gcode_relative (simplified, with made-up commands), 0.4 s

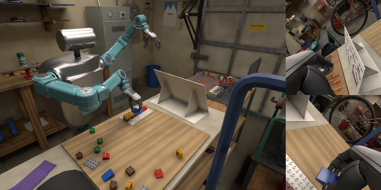R 452 47 118, 0 0 -100, 100 -8 0, 25, tips 15 27 124, 24 67 125, 6 68 125. L 347 478 408, 0 0 -100, -100 0 0, 96, tips 15 12 123, 21 -106 124, 4 -106 125. Base. Camera 909 -708 657, -42 79 -45, 88 47 1

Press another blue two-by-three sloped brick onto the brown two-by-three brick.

T1 G91 G1 X-35.7 Y47.3 Z-21.6 A-0.2 B0.0 C-7.0 S10.6
